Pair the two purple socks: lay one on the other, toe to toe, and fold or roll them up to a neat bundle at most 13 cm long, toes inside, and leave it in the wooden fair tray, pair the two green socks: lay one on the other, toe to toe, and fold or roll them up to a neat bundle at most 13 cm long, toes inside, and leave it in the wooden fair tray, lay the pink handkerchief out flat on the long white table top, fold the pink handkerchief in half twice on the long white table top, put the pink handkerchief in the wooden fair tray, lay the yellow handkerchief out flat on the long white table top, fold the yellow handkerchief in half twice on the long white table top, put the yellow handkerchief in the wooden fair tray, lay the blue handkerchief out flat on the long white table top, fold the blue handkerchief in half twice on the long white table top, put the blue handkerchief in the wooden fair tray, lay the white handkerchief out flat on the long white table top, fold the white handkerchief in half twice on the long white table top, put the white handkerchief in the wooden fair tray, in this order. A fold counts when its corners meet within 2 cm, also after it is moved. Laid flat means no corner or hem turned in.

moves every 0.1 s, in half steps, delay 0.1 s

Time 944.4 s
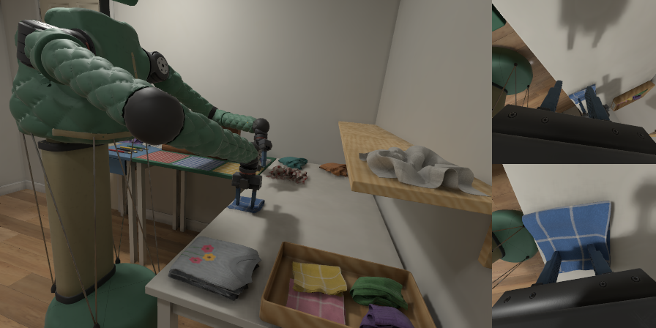C515 R507606498500600500596500471051e452512391 L524582560502585447560456433044e444532689

R471502505
R469502506498504499500
R475502506
R486502502
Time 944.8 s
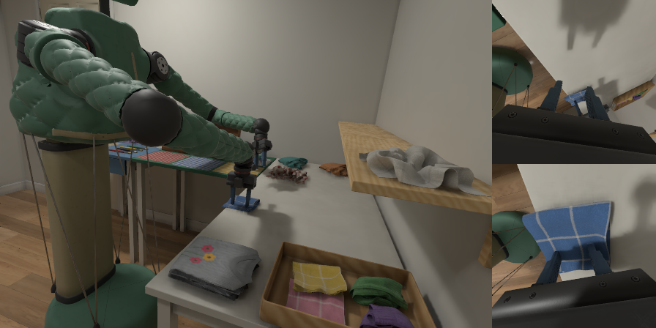C515 R501606499500600500595500468051e451513390 L524582560502585447560456433044e444532689

hold
hold
hold
R496496499
R496490499
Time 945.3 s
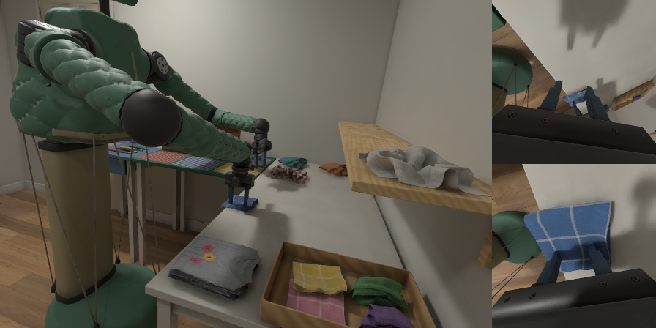C515 R500606500500600500595500468051e451513390 L524582560502585447560456433044e444532689

R498484499
R498480499501500498500 L496496499498500499503
R496476499499502489500 L491498495495500496500
R490474500498504478500 L483500489491500492500
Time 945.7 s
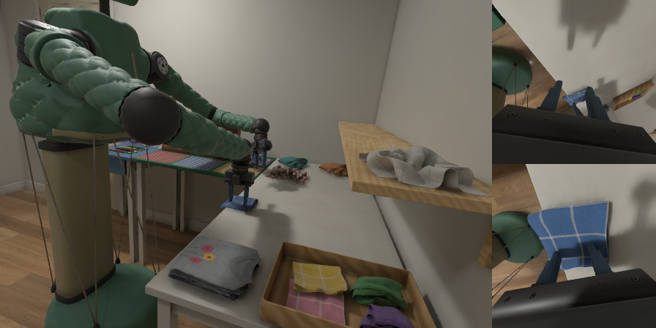C515 R500603500503600500595497468051e450511389 L523582560503584445559455434045e443532689

R482472501495504471500 L471504482490502490500
R473472501495504471497 L460508476490502490500
R468474502495502471500 L457512470489500491500
R466478501495502471500 L451514465489500491500
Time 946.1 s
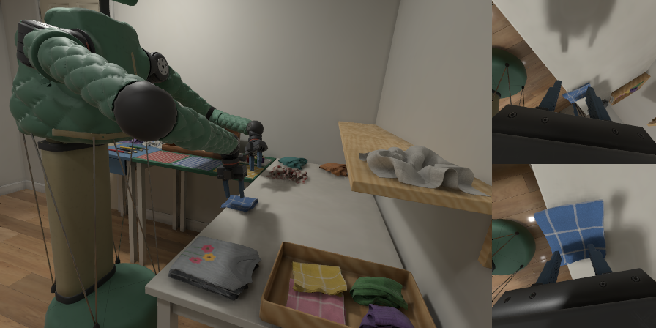C515 R496597500524597496591476466048e449509386 L517584555508579439555446437047e439532691

R466482501495504471500 L449514461489500491500
R469486500497504472500 L451512458490500490500
R472492500497500472500e497510500 L452514454490500490500
R474498500495498471497 L450514447491502492503
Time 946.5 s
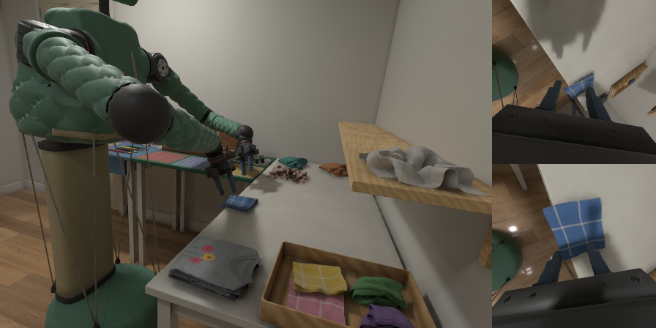C515 R489595500544590493583457465048e447511384 L507587547513573433551437441047e434538691

R477504500495496471500 L448514440491502492500
R477510500495496471500 L449516433491502492500
R480512499494496472500e504516514 L452520433492502494500
R483512502496496473500e544456538 L456522436492500494500
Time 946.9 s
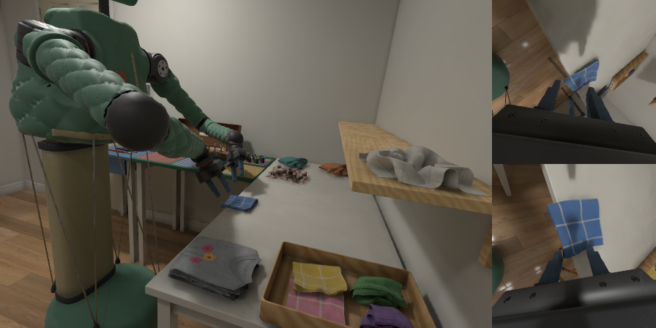C515 R485597500561579492574440469045e446515386 L497591534516568429547432444050e429551684

R487516503498496478500e586388572 L458530438494502495500
R492520504497496485500e605354608 L461536440495504496500
R496516499498498493500e573392587 L473526460497504497500
R498506496e530452542 L487510484
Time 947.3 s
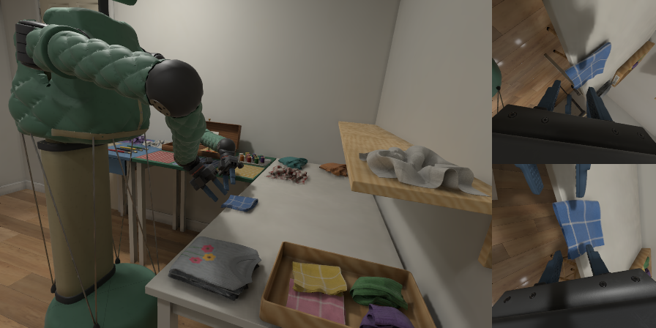C515 R484600501571570492566430472045e461497399 L490598523516565426544428446050e426561678

hold
hold
R497508497e507496513 L498514493501500498503
R500520500499500502505e513496526 L498530490501498498506
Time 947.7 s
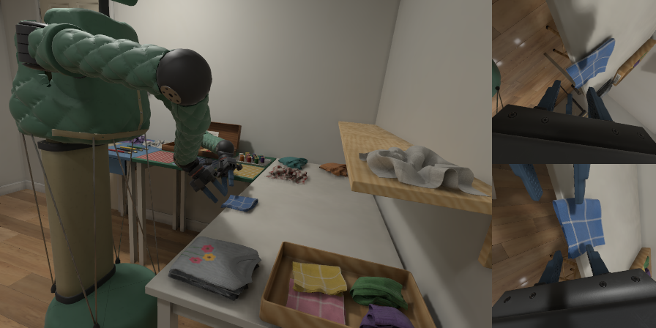C515 R484602500571570492566431472045e465490404 L489599522516565426543428446051e425564675

R502524501e513498526 L498534490
R502518501e509498518 L500524490
R508514496e504500508 L507516485
R518508491e500498500 L516510480
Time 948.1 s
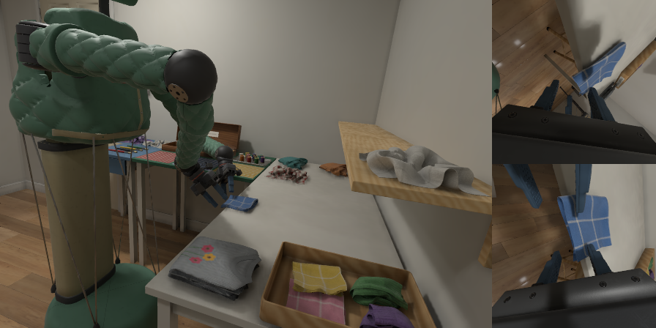C515 R484606501570571492567431473050e467490408 L490605520517565426544428446056e423567673

R528508487e498496493 L527508476
R535506485e498492493 L533506475
R534502486 L529502480
R525498492500500500493 L521498486500500500490
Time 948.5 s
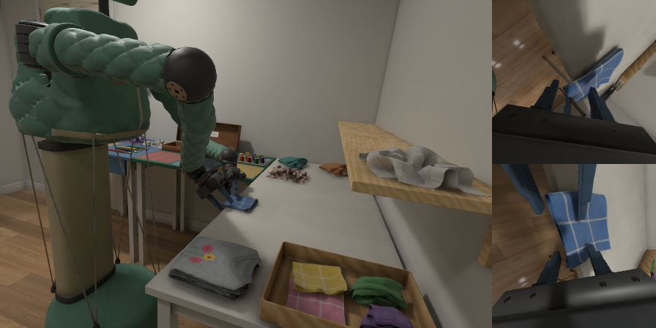C515 R491608498570571492567431472050e466489407 L496607515517565426544428446056e427571668

R511492496 L508492493
R500486500500500500486 L499488502500500500480
R494482501 L495484506
R492480501500500500493 L497478503500500500492
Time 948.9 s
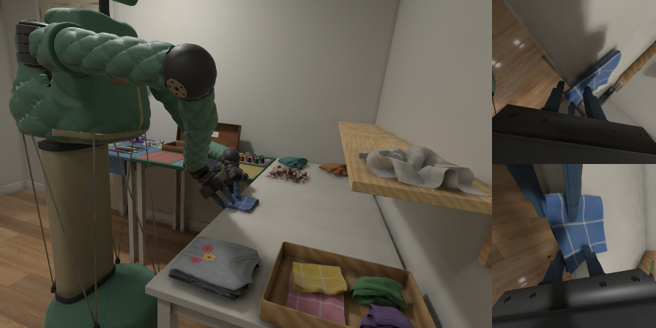C515 R493606498570571491567431472036e466487406 L497606515516565426544428446036e429571666

R492480501 L495480503
R493484502500500500493 L497480503500500497493
R493488502 L495486506
R490492502501500498489e504496508 L495488506500500497488
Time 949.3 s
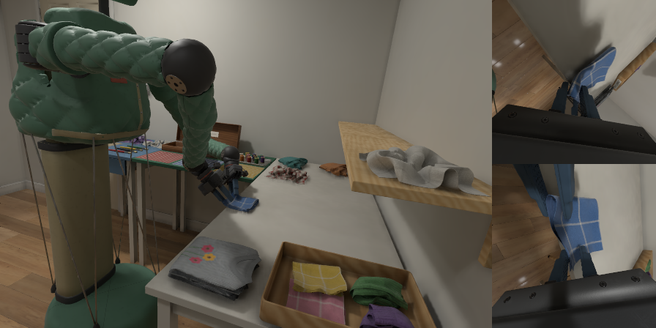C515 R492603498570571491567431473022e466485406 L497603516517565426544428446022e429570668

R487496503e504500508 L489498507500500500500
R486502504500500500489e502508507 L489502507500500500494e502494507
R487506503 L489506507500500500494e502494504
R489506501 L492506504e500496503
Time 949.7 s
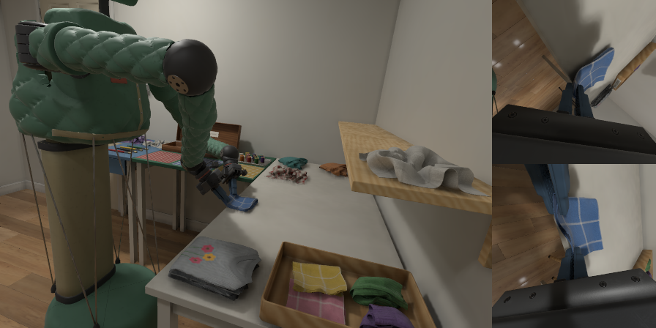C515 R490603499570571492567431472003e466486407 L495604517517565426544428446008e428568670

L493504502
R496502499
hold
hold
